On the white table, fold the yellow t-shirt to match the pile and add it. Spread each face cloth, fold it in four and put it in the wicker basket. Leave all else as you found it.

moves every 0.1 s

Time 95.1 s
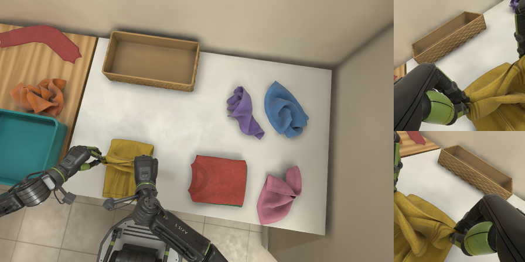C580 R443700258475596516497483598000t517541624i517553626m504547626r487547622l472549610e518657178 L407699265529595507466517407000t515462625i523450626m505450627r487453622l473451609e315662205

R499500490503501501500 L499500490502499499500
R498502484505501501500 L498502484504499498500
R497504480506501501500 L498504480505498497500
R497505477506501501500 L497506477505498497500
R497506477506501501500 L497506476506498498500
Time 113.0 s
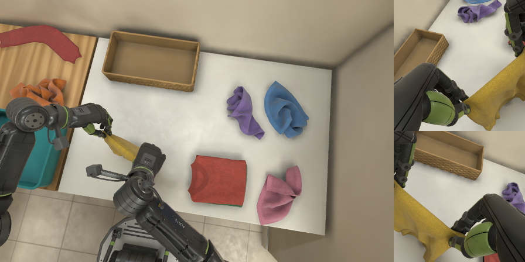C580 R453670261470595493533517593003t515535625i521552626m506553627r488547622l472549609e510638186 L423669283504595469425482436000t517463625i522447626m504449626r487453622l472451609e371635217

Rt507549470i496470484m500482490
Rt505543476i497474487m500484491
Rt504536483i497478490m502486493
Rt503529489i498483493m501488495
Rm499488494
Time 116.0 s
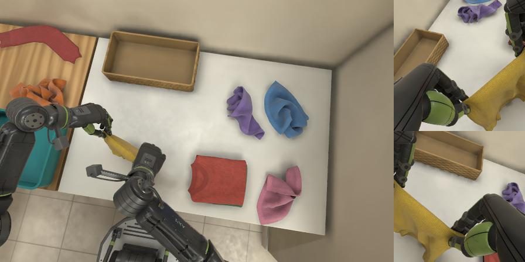C580 R453670261470595493533517593003t516535626i522552626m505553628r488547622l472549609e510638186 L423669283504595469425482436000t517463625i522447626m504449626r487453622l472451609e371635217

hold
hold
Rm498487494
hold
hold
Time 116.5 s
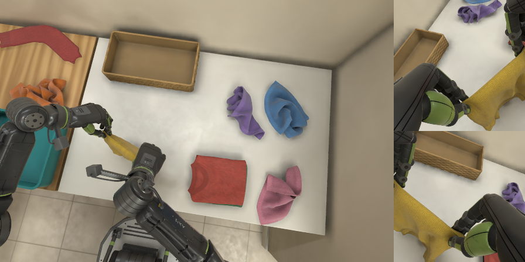C580 R453670261470595493533517593003t516535626i521553626m505553628r488547622l472549609e510638186 L423669283504595469425482436000t517463625i522447626m504449626r487453622l472451609e371635217

hold
hold
hold
hold
hold
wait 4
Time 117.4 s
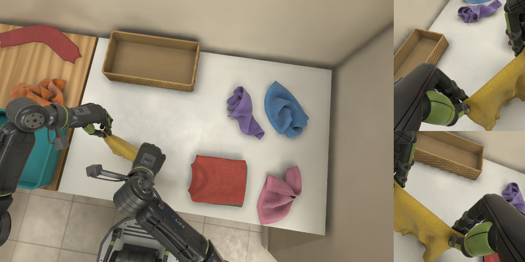C580 R453670261470595493533517593003t516535626i521553626m504553628r488547622l472549609e511638186 L423669283504595469425482436000t517463625i522447626m504449626r487453622l472451609e371635217

R498495495501501500500 L497496495501501499500
R495491491503501499500 L496492491502502497500
R492486485505502498500 L493488487503503496500
R489483481506503497500 L491484484504503495500
R487481478507503497500 L490482481505504494500e462508501
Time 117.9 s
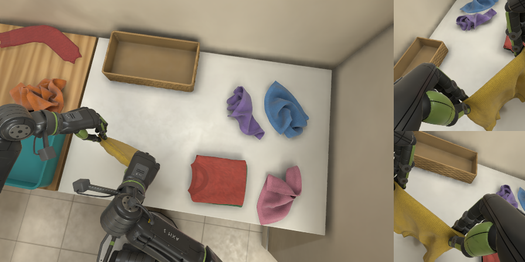C580 R449664255473596502537509592003t515535626i521553626m504553628r488547622l472549609e512636184 L421664278508596474422490439000t517463625i522447626m504449626r487453622l472451609e357639219

R485481476507504497500 L489481480505504493500t506449467e463507499
R485483475507504497500 L488483480504504493500e466506497
R484485476506504497500 L487485479504504493500e469508497
R483487476506505497500 L486486479504504494500
R482487476506505497500 L486487479503504494500
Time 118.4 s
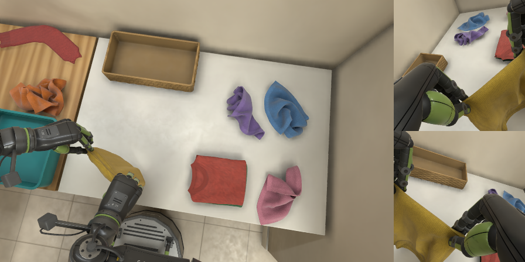C580 R442657244478596515544496590003t515535626i521553626m504553628r488547622l472549609e511630184 L416657269517597481418503443000t517463625i522447627m504449626r487453622l472451609e339643217

R481490475505505497500e485486507 L485489479503504494500
R480489475505506497500t503530488e481482508 L484489479503504494500
R479490475505506497500e479475506 L483490479503503494500
R479491476505506497500e477468503 L482491479503503495500
R480493477504506497500e474466501 L483493480502503496500
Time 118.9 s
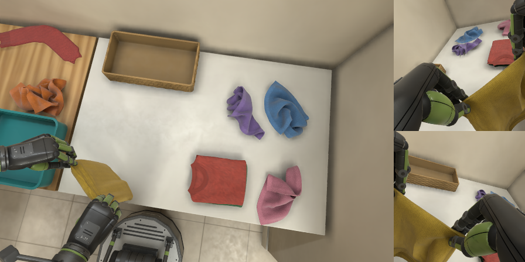C580 R431652231487595528554483583003t515535626i521553626m504553629r488547622l472549609e501619187 L406652257526595486415516450000t517463625i522446627m504449626r487453622l472451609e324648213

R481494479504506497500e473470501 L485493483502503496500
R486496484503505498500e477477500 L488496487501502497500
R491498489501503499500e484485499 L492497491501501498500
R496499494500502500500e492493500 L497498494
hold
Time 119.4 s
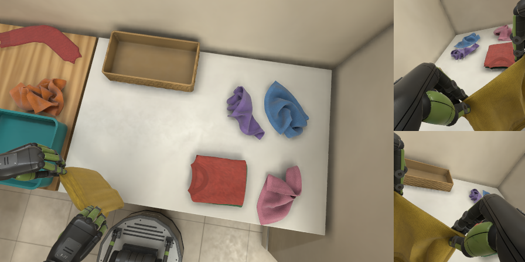C580 R425651225491594532559479578003t515535626i521553626m504553629r488547622l472549609e491608187 L401650253530594487415521452000t517463625i522446627m504449626r487453622l472451609e316650209

hold
hold
hold
hold
hold
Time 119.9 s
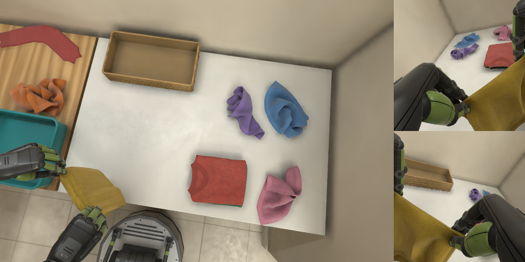C580 R425651225491595531559479578003t515535626i521553626m504553629r488547622l472549609e491608187 L402650253530595487415521452000t517463625i522446627m504449626r487453622l472451609e316650209

hold
hold
hold
hold
hold
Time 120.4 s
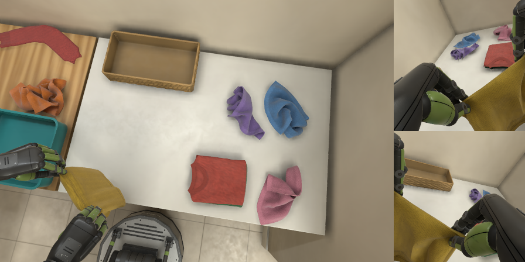C580 R425651225491595531559479578003t515535626i521553626m504553629r488547622l472549609e491608187 L402650253530595487415520452000t517463625i522446627m504449626r487453622l472451609e316650209

hold
hold
hold
hold
hold
B501500498
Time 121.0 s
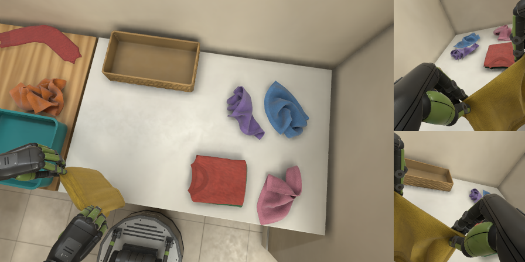C580 R425651225491595531559479578003t515535626i521553626m504553629r488547622l472549609e491608187 L402650253530595487415521452000t517463625i522446627m504449626r487453622l472451609e316650209

B505500491
B510501479
B516501467
L502500501 B521501456
B526501446
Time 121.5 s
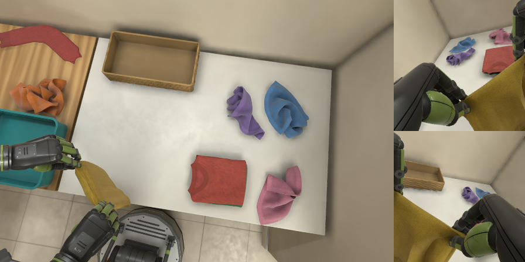C580 R435651229494594532566479573003t515535626i521553626m504553629r488547622l472549609e497608186 L414650259529594485411521460000t518463625i522446627m504449626r487453622l472451609e326650223

R502499499 B530501438
B534500431
B536500427
B537500423
B538500421
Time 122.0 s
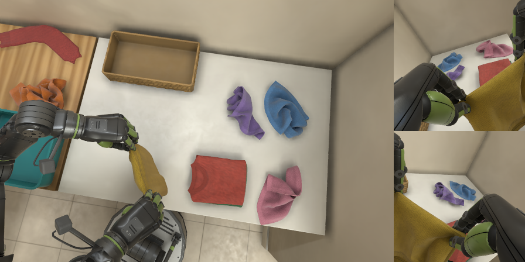C580 R466651236503595532582479553003t514535626i521553626m504553629r488547622l472549609e515608178 L454650270524594477403520484000t518462625i522446627m504450626r487453622l472451609e359650258

B538500421
B537500424
B535500428
B532500433
Rt504530488 B528501440
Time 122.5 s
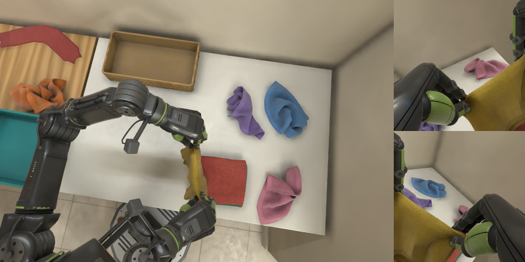C580 R500651235511595530594480529003t514535626i521553626m504553629r488547622l472549609e531608165 L498650271516595472403520512000t519462625i522446627m504450626r487453622l472451609e403650285

B524501449
L499498498 B520501460
B515500470
B509500481
hold
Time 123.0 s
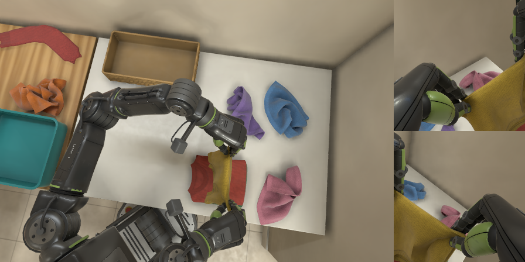C580 R516651230515595529597479516003t514535626i521553626m504554629r488547622l472549609e538608157 L519650266513595470405520525000t519462625i522446627m504450626r487453622l472451609e427650294

hold
hold
hold
hold
hold
